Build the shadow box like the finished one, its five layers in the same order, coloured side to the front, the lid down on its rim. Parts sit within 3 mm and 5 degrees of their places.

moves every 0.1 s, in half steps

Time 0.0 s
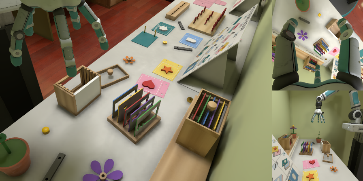C545 R469564342500600500571500570158t500410647i585472647m553573647r447573647l415472647e399453398

R496498501
Ri502499499l498499499
Ri510497495l490497495
R498498499i519494489l481494489
Ri518494489l482494489
Ri516495489l484495489
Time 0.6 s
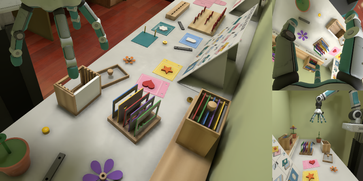C545 R469564342500600500571500570158t500410647i602467637m553573647r447573647l398467637e399453398

Ri513496490l488496490
hold
Rl495499496
Rt500496498m499499500r501499500l498500499
Rt500503500m496495501r504495501
Rt500509502m489485505r511485505
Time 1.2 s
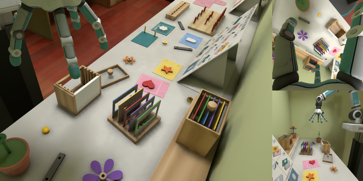C545 R469564342500600500571500570158t500408646i613463629m552571647r448571647l387464629e399453398

Rt500530508m489485505r511485505
Rt500530507m489484504r511484504
Rt500530504m489484502r511484502
Rt500530500m489484501r511484501
Rt500530498m489485500r511485500
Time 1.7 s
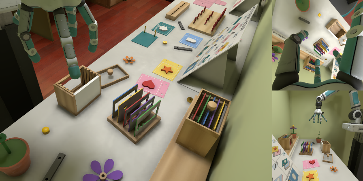C545 R469564342500600500571500570105t500444653i613463629m537551652r463551652l388464630e399453398

Rt500529495m489485499r511485499
Rt500525494m490486499r510486499
Rm491487498r509487498
Rm491489498r509489498
Rm492489498r508489498
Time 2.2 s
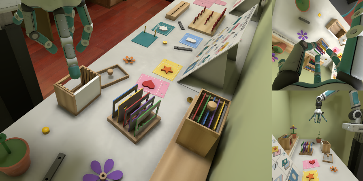C545 R469564342500600500571500570043t500483647i613463629m521529651r479529651l388464630e399453398

Rm492490498r508490498
Rm493490498r507490498
R496498501m493490497r507490497
R494496500
R494496500
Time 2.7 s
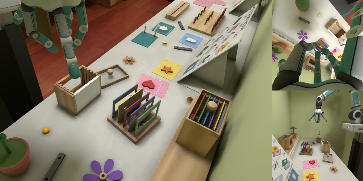C545 R469564342500600500571500570019t500484647i613463629m511515647r489515647l388464630e399452398

hold
hold
R498500501t500501500l500499499
R505510505500504500500t500502499m499498499r501498499l500499500
R513522512500508500500t500506496i497501502m497495497r503495497l502500502
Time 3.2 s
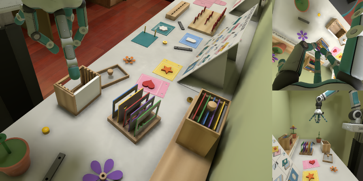C545 R470566343500600500573500569015t500485647i613463629m509512646r491512646l387463629e400453398

R526538519500516500500t500502499i499500500m499499499r501499499l499500500
R535552524501526498500t500505498i498501502m497497498r503497498l502501502
R544564530501542498500t500508496i497501503m496495496r504495496l504501503
R549570536500558500500t500513492i495502504m493491493r507491493l506502505
R549568536500570500500t500509494i494502505m494493495r506493495l506502505
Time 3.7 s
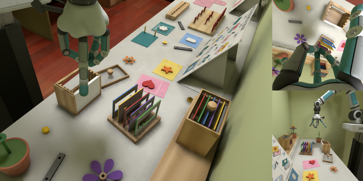C545 R482583351499600500593501536000t500495641i608465633m506506643r494506643l395466636e411457394

R544562530499576498500t500504498i494502505m496496498r504496498l505502504
R540558527499578498500t500497502i494502504m499501501r501501501l506502504
R538556529501578498500t500493504i494502504m501504502r499504502l503501502
R544560530501578498500t500491505i509497493m502505503r498505503l489497491
R545566533501574498500i509497493
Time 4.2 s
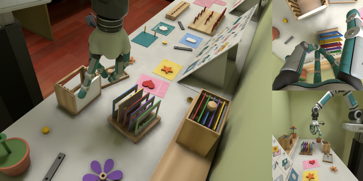C545 R494600359500600500593500464009t500488646i606466635m508510645r492510645l400467640e426466391

R545564533501560498500i509497493
R542558530500546500500i504498496
R533548525500530500500l496498496
R526540519501518498500i502499498l497499497
R519526513501510498500
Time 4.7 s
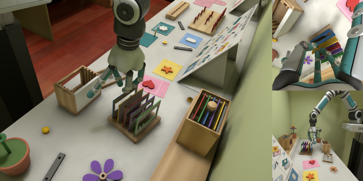C545 R505614366499600500576500435012t500485647i612463629m508511646r492511646l394466635e439476391

R510516509501506498500
R505508505501504498500
R501502502
hold
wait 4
R498506499498500499500
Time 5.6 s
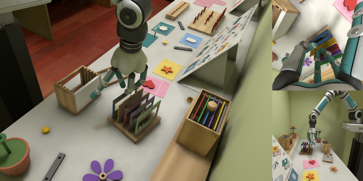C545 R506616367500600500575500434012t500485647i613463629m508511646r492511646l394466635e441478391

R498512499
R498518499
R498518499
R498516499
R498512499
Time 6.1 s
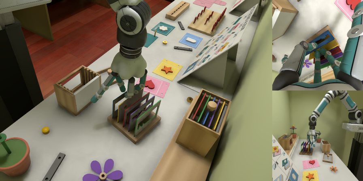C545 R507621367500600499575500434012t500485647i613463629m508511646r492511646l394466635e444481390

hold
hold
hold
hold
Rt500502499m499499500r501499500l493498494
Rt500506499m497497500r503497500
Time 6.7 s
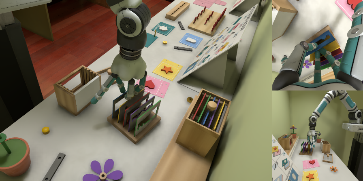C545 R507622367500600499575500434012t500486647i613463629m508511646r492511646l393466635e444482390

R496500501t500505500l494498494
Rt500504500m497496500r503496500
R498498499t500504500m497496500r503496500
Rt500505500m496495501r504495501
Rt500499500m495495502r505495502
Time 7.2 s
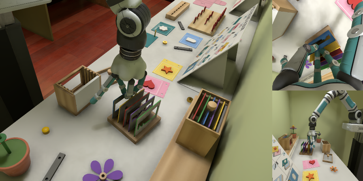C545 R507622367500600499575500434003t500492648i613463629m507508649r493508649l391465633e444482390

Rt500503498i499501501m497497497r503497497l497499497
Rt500506495i496502504m495494493r505494493l499499499
Rt500510494i494502505m494493491r506493491l502500502
Ri494502505l505501504
Ri494502505m493492494r507492494l506502504
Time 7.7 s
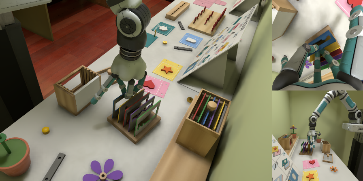C545 R507622367500600499575500434002t500493645i607465634m506507648r494507648l394466636e444482390

Rt500508496i494502505l506502504
Ri494502504m493491494r507491494l505502504
Ri494502504l506502504
R498488501i494502504l506502504
R496474501i493502504l502501502
